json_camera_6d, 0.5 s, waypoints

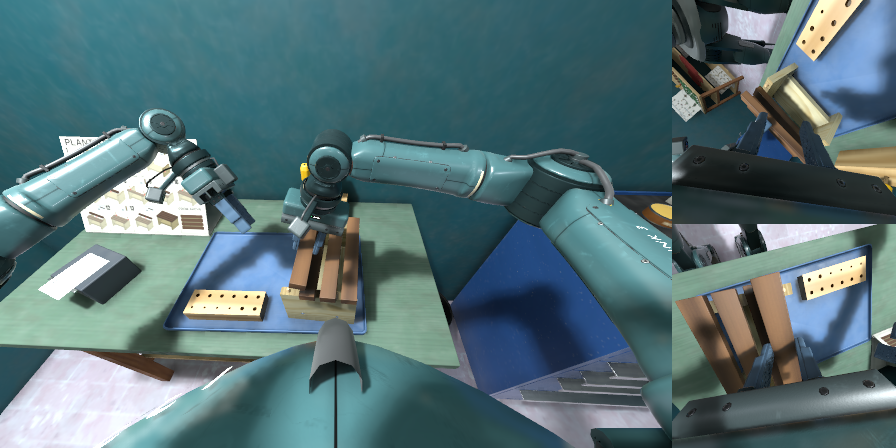R -61 44 467, -26 68 68, -96 -24 -13, 31. L -185 -2 460, 56 76 32, -21 -24 95, 46. Base. Head 0 45. Camera 557, 0 -71 -71
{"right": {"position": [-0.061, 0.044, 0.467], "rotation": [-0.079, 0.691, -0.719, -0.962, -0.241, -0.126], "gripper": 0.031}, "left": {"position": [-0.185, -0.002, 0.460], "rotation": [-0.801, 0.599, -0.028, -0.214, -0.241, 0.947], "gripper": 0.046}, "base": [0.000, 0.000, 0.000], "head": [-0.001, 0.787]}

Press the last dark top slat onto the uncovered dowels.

{"right": {"position": [-0.088, 0.062, 0.491], "rotation": [-0.088, 0.697, -0.712, -0.996, -0.058, 0.067], "gripper": 0.000}, "left": {"position": [-0.211, 0.016, 0.505], "rotation": [-0.984, 0.093, 0.151, 0.048, -0.677, 0.735], "gripper": 0.046}, "base": [0.000, 0.000, 0.000], "head": [0.000, 0.787]}
